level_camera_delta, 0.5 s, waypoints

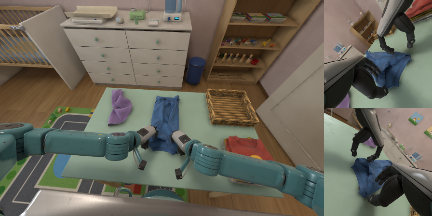R 66 543 206, -3 100 8, -39 -9 92, 43, tips 15 18 124, 21 76 125, 4 76 125. L -53 544 230, 5 100 7, -54 8 -84, 44, tips 15 -18 124, 21 -76 125, 4 -77 126. Base. Camera 1378, 0 79 61, 100 0 0

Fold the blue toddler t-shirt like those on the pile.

R497539496500500500501t500500500i500500500m500500500 L502538500500500500501t500500500i500500500m500500500 B500500500
